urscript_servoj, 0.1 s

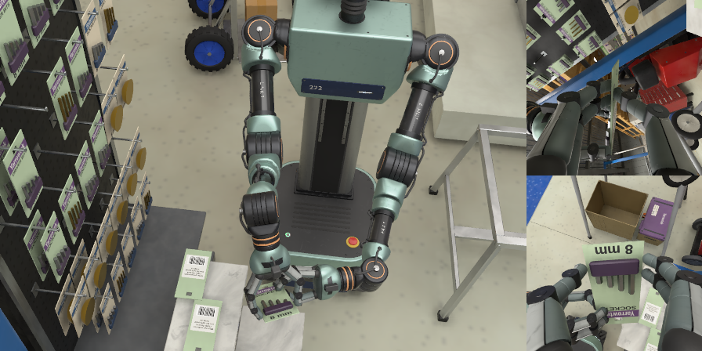R joints 57 -9 63 6 -88 74, 760 -108 528, 50 24 -83, 40 -92 -2, 76, tips 0 -47 146, 12 46 147, -12 46 147. L joints 40 -13 42 -91 62 44, 679 -108 462, 34 -94 7, 55 14 -82, 0, tips 0 6 145, 12 -8 146, -12 -7 146. Torso joints 507. Camera 1422 -76 1741, -65 -7 -76, -13 99 2
servoj([0.9971, -0.1514, 1.0915, 0.1034, -1.5363, 1.2952]) # right
rq_move(102) # right
set_thumb([0.000, -0.047, 0.146]) # right
set_index([0.012, 0.046, 0.147]) # right
set_middle([-0.012, 0.046, 0.147]) # right
servoj([0.6964, -0.2188, 0.7251, -1.5885, 1.0805, 0.7751]) # left
rq_move(255) # left
set_thumb([0.000, 0.006, 0.145]) # left
set_index([0.012, -0.008, 0.146]) # left
set_middle([-0.012, -0.007, 0.146]) # left
set_torso([0.507])

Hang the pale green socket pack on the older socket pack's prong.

rq_move(121) # right
set_thumb([0.000, -0.042, 0.146]) # right
set_index([0.012, 0.041, 0.147]) # right
set_middle([-0.012, 0.041, 0.147]) # right
servoj([0.6966, -0.2189, 0.7250, -1.5877, 1.0810, 0.7733]) # left
set_thumb([0.000, -0.012, 0.136]) # left
set_index([0.012, 0.010, 0.136]) # left
set_middle([-0.012, 0.008, 0.138]) # left
